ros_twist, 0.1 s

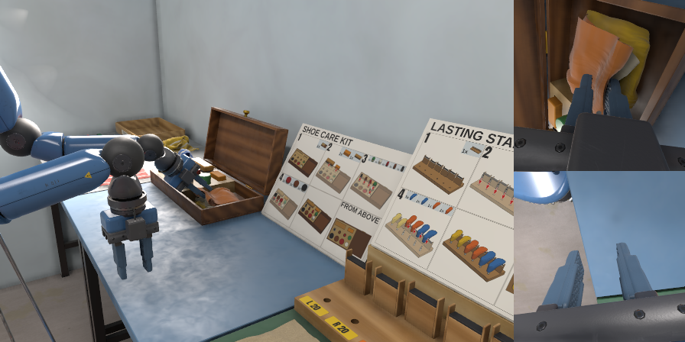R 315 -291 99, 1 0 -100, 100 1 1, 39. L 648 86 72, 71 0 -71, -71 1 -71, 18. Base. Camera 105 -1068 548, 51 80 -31, 84 -54 0

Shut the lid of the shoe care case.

right_twist: {linear: {x: 0.000, y: 0.000, z: 0.000}, angular: {x: 0.00, y: 0.00, z: 0.00}}
right_gripper: {position: 0.039}
left_twist: {linear: {x: -0.070, y: -0.002, z: 0.007}, angular: {x: 0.05, y: 0.08, z: 0.00}}
left_gripper: {position: 0.018}
cmd_vel: {linear: {x: 0.000, y: 0.000}, angular: {z: 0.00}}
